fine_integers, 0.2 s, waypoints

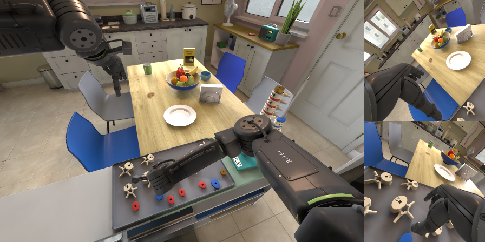R 427 53 78, 2 20 -98, 98 -18 -2, 39, tips 12 4 104, 13 74 106, 5 37 63, -8 34 55, -18 33 50. L 556 121 434, 0 0 -100, -100 0 0, 81, tips 13 10 103, 18 -89 104, 3 -90 105, -11 -90 102, -24 -88 86. Base. Head -8 44. Camera 136 -11 663, 71 -10 -70, -14 -99 0
42731,5265,7773,-22989,-19086,-2146,3940,1208,359,10424,1282,7422,10550,531,3696,6263,-830,3397,5505,-1783,3253,5004,55589,12070,43431,22213,-22202,-37,8060,1265,1036,10330,1774,-8907,10424,338,-8956,10524,-1054,-9009,10211,-2367,-8789,8573,0,0,0,-1393,7673

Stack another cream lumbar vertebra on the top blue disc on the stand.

43899,9332,7357,-25606,-16002,-2693,3839,1230,453,10419,1289,7417,10541,532,3697,6272,-900,3461,5418,-1762,3254,5018,55549,12179,43436,22211,-22206,-12,8060,1265,1036,10330,1774,-8906,10424,338,-8956,10524,-1054,-9009,10211,-2367,-8789,8573,32,78,-10,-1409,7668
